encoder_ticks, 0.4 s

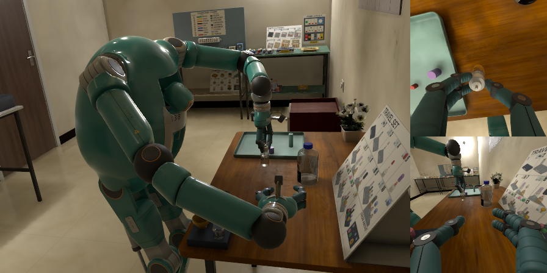R joints 51 44 -32 36 140 -93 -19, 524 -243 114, 1 99 -15, 100 -1 0, 48, tips 0 -33 145, 12 32 147, -12 32 146. L joints 72 53 -71 112 73 -85 154, 407 151 78, 1 3 -100, -17 -98 -3, 18, tips 0 17 145, 12 -19 147, -12 -17 146. Torso joints 473. Base. Camera 627 -1092 587, -32 88 -34, 95 31 -8
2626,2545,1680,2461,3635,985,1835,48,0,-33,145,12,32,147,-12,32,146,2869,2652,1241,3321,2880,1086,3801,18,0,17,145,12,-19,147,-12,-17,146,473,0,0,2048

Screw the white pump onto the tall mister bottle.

2626,2545,1680,2460,3635,984,1835,49,0,-33,145,12,33,147,-12,33,146,2867,2651,1240,3320,2877,1088,3800,3,0,-1,137,12,-4,141,-12,-3,141,473,0,0,2048
